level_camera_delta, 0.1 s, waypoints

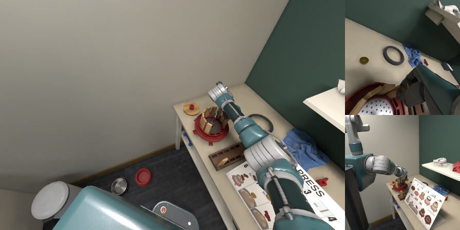R 320 623 448, 3 100 1, 99 -2 -13, 0, tips 16 34 124, 16 54 126, 7 45 62, -10 43 56, -22 42 51. Base. Camera 763, 0 80 60, 100 0 0

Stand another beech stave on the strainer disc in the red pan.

R500505500500500500499t501510497i502489496m500500501r500499499l500500500 B500500500
